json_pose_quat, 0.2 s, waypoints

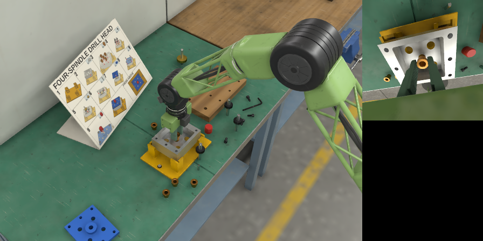R 895 -73 85, 0 0 -100, -8 -100 0, 23. Base. Camera 426 695 1202, 33 -57 -75, -86 -51 0
{"arm": {"position": [0.895, -0.073, 0.085], "rotation": [0.001, 0.999, -0.042, -0.001], "gripper": 0.023}, "base": [0.000, 0.000, 0.000]}

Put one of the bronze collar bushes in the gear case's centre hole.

{"arm": {"position": [0.895, -0.072, 0.082], "rotation": [0.000, 0.999, -0.046, 0.000], "gripper": 0.013}}
